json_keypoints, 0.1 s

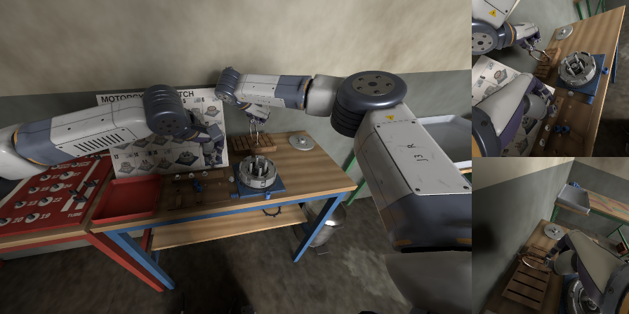R 702 -196 985, 38 -5 -92, 0 -100 6, 0, tips 15 40 124, 17 53 126, 6 44 65, -10 41 58, -21 40 53. L 510 -17 977, 0 -1 -100, -74 67 0, 2, tips 15 -34 125, 16 -59 126, 7 -44 74, -10 -40 66, -22 -39 60. Base. Camera 133 -15 1307, 74 -13 -65, -18 -98 0
{"right": {"points": [656.6, -189.2, 1095.8, 702.2, -185.8, 984.4, 702.2, -205.7, 985.6], "thumb": [15.5, 39.6, 124.2], "index": [17.0, 52.7, 125.7], "middle": [6.2, 44.1, 65.2], "ring": [-9.6, 40.7, 58.0], "little": [-21.4, 40.3, 52.9]}, "left": {"points": [510.4, -16.7, 1096.7, 502.2, -10.1, 976.6, 518.7, -24.9, 976.7], "thumb": [14.7, -34.3, 124.7], "index": [15.6, -59.2, 125.5], "middle": [6.7, -43.8, 74.4], "ring": [-9.9, -39.8, 65.5], "little": [-21.6, -39.0, 59.7]}, "base": [0.0, 0.0, 0.000]}

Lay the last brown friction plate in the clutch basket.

{"right": {"points": [648.6, -191.2, 1115.7, 695.1, -186.3, 1004.7, 694.9, -206.3, 1005.5], "thumb": [16.3, 49.8, 120.6], "index": [18.4, 42.3, 121.8], "middle": [6.4, 44.6, 63.2], "ring": [-9.6, 41.5, 56.5], "little": [-21.3, 41.0, 51.3]}, "left": {"points": [510.2, -16.7, 1096.8, 502.1, -10.0, 976.7, 518.5, -24.8, 976.8], "index": [15.5, -59.1, 125.5], "middle": [6.6, -43.7, 74.5], "ring": [-9.9, -39.8, 65.9], "little": [-21.2, -39.1, 59.5]}}
